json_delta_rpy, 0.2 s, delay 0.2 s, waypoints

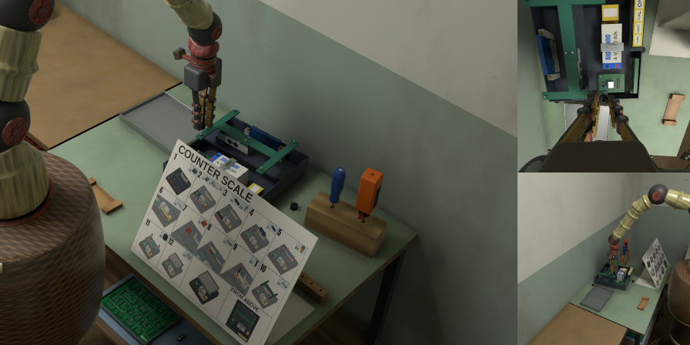R 596 -170 157, 0 0 -100, -96 27 0, 18. Base. Camera -845 -790 1367, 72 22 -66, 36 -93 8

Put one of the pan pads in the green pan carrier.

{"arm": {"position": {"x": 0.2, "y": -0.2, "z": -0.8}, "rotation": {"roll": 0.0, "pitch": -0.1, "yaw": 0.6}, "grip": 0.07}, "base": {"forward": 0.7, "left": 0.7, "turn_left": 0.0}}
